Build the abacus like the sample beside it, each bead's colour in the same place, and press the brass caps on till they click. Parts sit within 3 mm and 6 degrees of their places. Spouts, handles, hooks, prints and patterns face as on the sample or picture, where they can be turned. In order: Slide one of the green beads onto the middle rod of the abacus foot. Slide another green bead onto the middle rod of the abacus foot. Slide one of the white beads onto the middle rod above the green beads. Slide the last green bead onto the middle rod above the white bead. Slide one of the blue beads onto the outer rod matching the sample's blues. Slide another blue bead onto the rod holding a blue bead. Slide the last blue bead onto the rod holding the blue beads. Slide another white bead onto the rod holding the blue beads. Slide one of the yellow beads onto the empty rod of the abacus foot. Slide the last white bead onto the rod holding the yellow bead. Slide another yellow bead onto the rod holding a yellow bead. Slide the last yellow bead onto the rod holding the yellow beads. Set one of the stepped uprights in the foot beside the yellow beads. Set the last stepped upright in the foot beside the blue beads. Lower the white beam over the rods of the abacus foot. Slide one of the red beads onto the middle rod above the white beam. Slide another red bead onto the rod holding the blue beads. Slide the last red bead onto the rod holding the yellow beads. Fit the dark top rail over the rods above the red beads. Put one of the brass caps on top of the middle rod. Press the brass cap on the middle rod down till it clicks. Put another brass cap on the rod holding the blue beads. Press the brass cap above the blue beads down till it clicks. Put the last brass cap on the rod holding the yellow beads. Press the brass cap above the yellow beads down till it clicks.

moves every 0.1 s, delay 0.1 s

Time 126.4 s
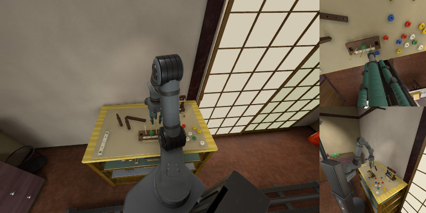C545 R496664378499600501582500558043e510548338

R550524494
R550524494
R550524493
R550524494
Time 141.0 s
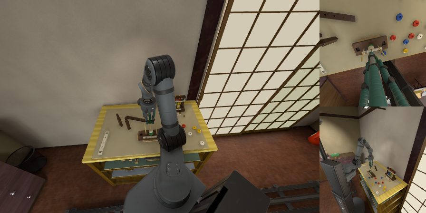C545 R485668379500600500582500557032e502550343

R500535500
R500542500
R500539500
R500530500501500501510
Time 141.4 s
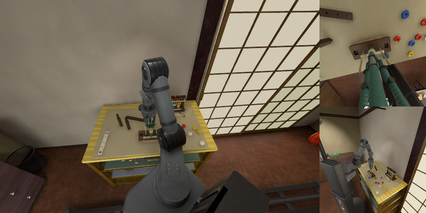C545 R485682379500600500582500557032e497557353

R500517500501500501508
R500506500
hold
R500500500
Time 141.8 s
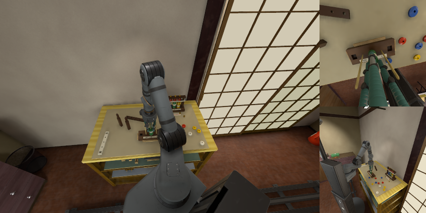C545 R485691379500600500582500557032e494562359

hold
hold
hold
hold
R500490500
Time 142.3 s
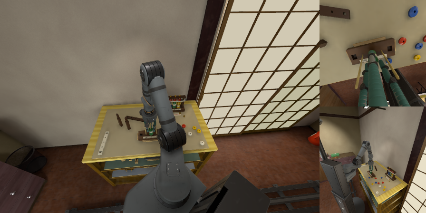C545 R485691379499600501582500557040e494562359

R500478500
R500464500
R500454500
R500450500
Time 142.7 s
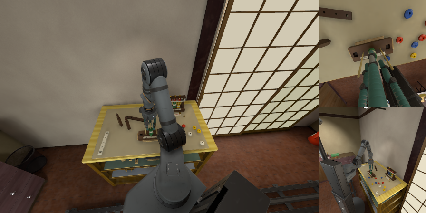C545 R485685379499600501582500557040e497556353

R501451500
R505460503
R510474508
R518495514499503499500
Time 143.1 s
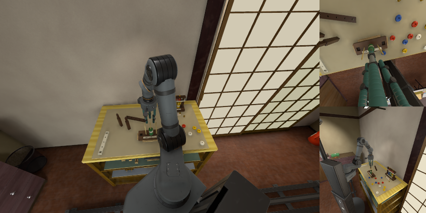C545 R486662380499600501582500557040e504548339

R525513520499505499508
R531525524500506500500
R533530525500507500500
R535532525501508500500
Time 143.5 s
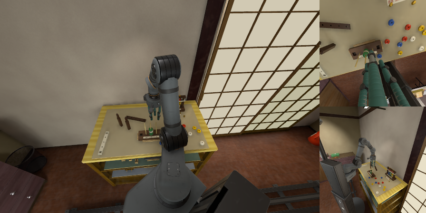C545 R496665387500600500585500552043e508551346

R535532526501507500500
R535532526501507500500
R535532526501508500500
R535532526501508500500
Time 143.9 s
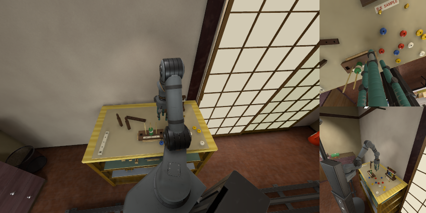C545 R511679398500600500590500543048e515560361

R534532526501507500500
R531534524501507499500
R527536521501506499500
R518533514
